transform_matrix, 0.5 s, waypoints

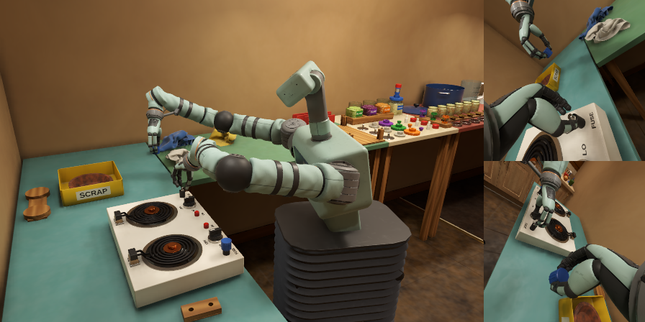R 641 -261 182, 0 0 -100, 23 97 0, 21, tips 13 22 104, 19 54 105, 6 56 105. L 537 -82 107, 9 -9 -99, -70 70 -13, 20, tips 13 -22 104, 17 -55 106, 3 -56 106. Base. Camera 479 1085 663, -12 -92 -37, -99 12 1
right matrix: -0.973 0.233 0.002 0.641 0.233 0.973 0.005 -0.261 -0.001 0.005 -1.000 0.182; gripper: 0.021; thumb: 0.013 0.022 0.104; index: 0.019 0.054 0.105; middle: 0.006 0.056 0.105
left matrix: -0.709 -0.700 0.085 0.537 -0.706 0.702 -0.094 -0.082 0.006 -0.127 -0.992 0.107; gripper: 0.020; thumb: 0.013 -0.022 0.104; index: 0.017 -0.055 0.106; middle: 0.003 -0.056 0.106
base: 0.000 0.000 0.000

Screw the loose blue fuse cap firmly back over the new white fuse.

right matrix: -0.998 -0.066 0.000 0.621 -0.066 0.998 0.005 -0.178 0.000 0.005 -1.000 0.172; gripper: 0.006; thumb: 0.014 0.042 0.098; index: 0.018 0.045 0.102; middle: 0.005 0.047 0.101
left matrix: -0.709 -0.700 0.085 0.531 -0.706 0.702 -0.095 -0.051 0.007 -0.127 -0.992 0.177; gripper: 0.023; index: 0.017 -0.057 0.105; middle: 0.003 -0.057 0.105
